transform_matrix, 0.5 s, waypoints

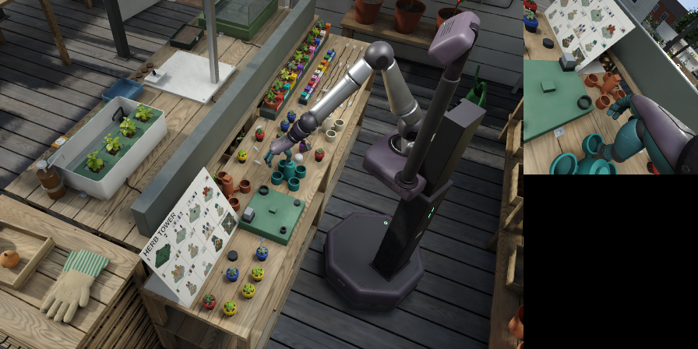R 370 424 150, 0 0 -100, 52 85 0, 54, tips 15 12 124, 23 81 126, 6 81 125, -10 40 66, -21 39 60. Base. Camera -479 1282 1461, 49 -44 -75, -65 -76 3
matrix: -0.853 0.521 0.000 0.370 0.521 0.853 0.000 0.424 0.000 0.000 -1.000 0.150; gripper: 0.054; thumb: 0.015 0.012 0.124; index: 0.023 0.081 0.126; middle: 0.006 0.081 0.125; ring: -0.010 0.040 0.066; little: -0.021 0.039 0.060
base: 0.000 0.000 0.000

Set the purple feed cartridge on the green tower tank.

matrix: -1.000 0.019 -0.002 0.441 0.019 1.000 0.000 0.226 0.002 0.000 -1.000 0.119; thumb: 0.015 0.011 0.124; index: 0.024 0.082 0.126; ring: -0.010 0.040 0.065; little: -0.021 0.039 0.059
